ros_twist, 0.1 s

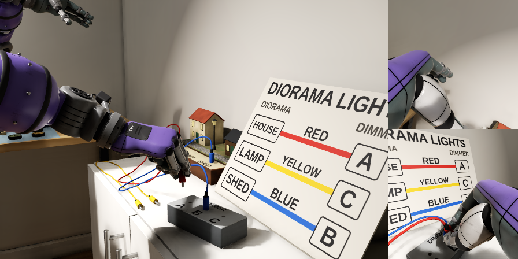R 510 -516 915, 57 8 -82, 55 -78 30, 1, tips 15 36 125, 16 57 126, 6 45 63, -11 43 56. L 517 139 1211, 59 -54 -60, -74 -66 -13, 96, tips 15 12 123, 21 -106 124, 4 -106 125, -13 -107 122. Base. Camera 163 -1159 1159, 49 84 -22, 86 -51 0

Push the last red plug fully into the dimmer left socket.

right_twist: {linear: {x: 0.017, y: 0.001, z: -0.008}, angular: {x: 0.50, y: -0.29, z: -0.35}}
right_gripper: {position: 0.000}
right_thumb: {thumb_x: 0.000, thumb_y: 0.000, thumb_z: 0.000}
right_index: {index_x: 0.000, index_y: 0.000, index_z: 0.000}
right_middle: {middle_x: 0.000, middle_y: 0.000, middle_z: 0.000}
right_ring: {ring_x: 0.000, ring_y: 0.000, ring_z: 0.000}
left_twist: {linear: {x: 0.000, y: 0.000, z: 0.000}, angular: {x: 0.00, y: 0.00, z: 0.00}}
left_gripper: {position: 0.096}
left_thumb: {thumb_x: 0.000, thumb_y: 0.000, thumb_z: 0.000}
left_index: {index_x: 0.000, index_y: 0.000, index_z: 0.000}
left_middle: {middle_x: 0.000, middle_y: 0.000, middle_z: 0.000}
left_ring: {ring_x: 0.000, ring_y: 0.000, ring_z: 0.000}
cmd_vel: {linear: {x: 0.000, y: 0.000}, angular: {z: 0.00}}
